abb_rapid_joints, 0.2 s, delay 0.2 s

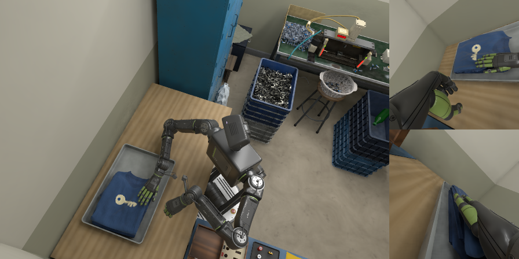R joints 35 47 -56 112 18 -38 41, 518 -116 812, 37 21 -90, 79 44 43, 30, tips 56 103 75, 26 143 97, 4 154 102, -18 145 98, -40 123 85. L joints 98 36 -78 113 72 -87 62, 468 74 1035, -5 2 -100, -97 25 5, 30, tips 15 -24 124, 21 -70 126, 4 -69 125, -13 -70 122, -28 -72 109. Torso joints 369. Base. Camera 705 406 2490, -35 -41 -84, -84 54 9
T_ROB_R: MoveAbsJ [34.6,46.9,-56.0,111.8,18.1,-37.7,40.9], vmax, fine, tool0;
T_ROB_R: g_MoveTo 30.1;
T_ROB_R: Set_thumb [55.6,103.4,74.7];
T_ROB_R: Set_index [26.5,143.2,97.1];
T_ROB_R: Set_middle [4.3,153.7,101.8];
T_ROB_R: Set_ring [-17.8,144.8,97.7];
T_ROB_R: Set_little [-40.1,122.6,85.0];
T_ROB_L: MoveAbsJ [98.1,35.7,-78.2,113.0,71.9,-87.0,62.1], vmax, fine, tool0;
T_ROB_L: g_MoveTo 30.1;
T_ROB_L: Set_thumb [15.0,-24.5,124.0];
T_ROB_L: Set_index [20.9,-69.6,125.6];
T_ROB_L: Set_middle [3.8,-69.5,125.3];
T_ROB_L: Set_ring [-12.8,-69.9,121.6];
T_ROB_L: Set_little [-27.8,-71.8,109.5];
Set_torso [368.8];
Set_base [0.0,0.0,0.0];

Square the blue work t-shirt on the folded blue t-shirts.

T_ROB_R: MoveAbsJ [33.8,46.2,-56.3,110.4,17.4,-36.8,40.6], vmax, fine, tool0;
T_ROB_R: Set_index [26.5,142.7,98.0];
T_ROB_R: Set_middle [4.4,153.7,101.9];
T_ROB_R: Set_ring [-17.7,144.6,97.9];
T_ROB_L: g_MoveTo 30.2;
T_ROB_L: Set_thumb [15.0,-24.6,124.0];
T_ROB_L: Set_index [21.0,-69.8,125.2];
T_ROB_L: Set_middle [3.8,-69.4,125.3];
T_ROB_L: Set_ring [-12.7,-70.1,121.7];
T_ROB_L: Set_little [-27.6,-71.2,109.3];
Set_base [-0.1,-0.1,0.0];
